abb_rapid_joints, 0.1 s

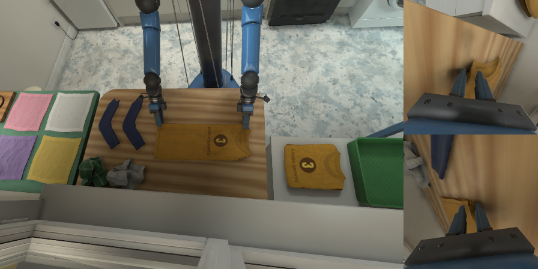R joints 2 -7 70 3 -22 -94, 478 -226 166, 65 0 -76, -76 1 -65, 24. L joints 1 -7 69 2 -22 -93, 483 218 166, 64 -1 -77, 77 -1 64, 24. Torso joints 840. Base. Camera 821 124 1028, -31 -13 -94, -6 99 -12
T_ROB_R: MoveAbsJ [2.0,-7.4,69.5,2.8,-21.9,-93.9], vmax, fine, tool0;
T_ROB_R: g_MoveTo 23.5;
T_ROB_L: MoveAbsJ [0.8,-6.5,68.9,2.4,-22.4,-93.5], vmax, fine, tool0;
T_ROB_L: g_MoveTo 23.6;
Set_torso [840.1];
Set_base [0.0,0.0,0.0];

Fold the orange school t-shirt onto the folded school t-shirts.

T_ROB_R: MoveAbsJ [2.1,-8.0,70.8,2.9,-22.5,-93.9], vmax, fine, tool0;
T_ROB_L: MoveAbsJ [0.8,-7.2,70.1,2.3,-23.0,-93.4], vmax, fine, tool0;
Set_base [0.0,-0.2,0.0];
